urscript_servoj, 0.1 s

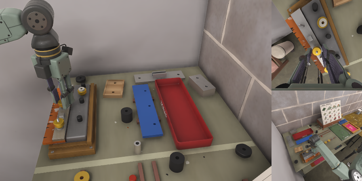R joints -50 102 79 95 76 100 -54, 741 8 83, 0 0 -100, 11 -99 0, 32. Torso joints 618. Base. Camera 391 -442 484, 71 39 -59, 47 -88 -3
servoj([-0.8704, 1.7889, 1.3802, 1.6587, 1.3309, 1.7390, -0.9437])
rq_move(187)
set_torso([0.618])
set_base([0.000, 0.000, 0.0000])

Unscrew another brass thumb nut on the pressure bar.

servoj([-0.8741, 1.7913, 1.3801, 1.6637, 1.3314, 1.7348, -0.4285])
